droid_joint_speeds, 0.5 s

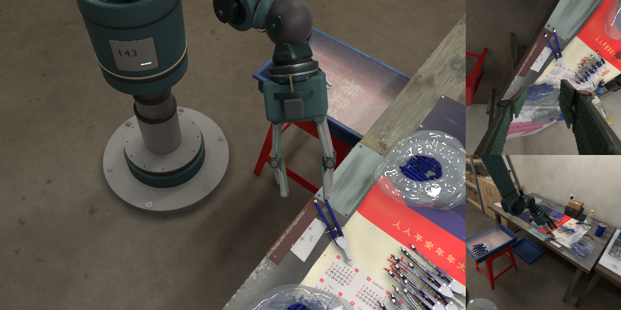R joints -37 27 157 -22 56 61, 681 376 909, 63 9 -77, 19 94 27, 70. Torso joints 169. Camera 1083 197 1635, -55 5 -83, 9 100 0

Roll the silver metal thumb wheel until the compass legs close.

[-0.11, 0.29, -0.28, 0.08, 0.61, -0.24, 0.57, 0.000]
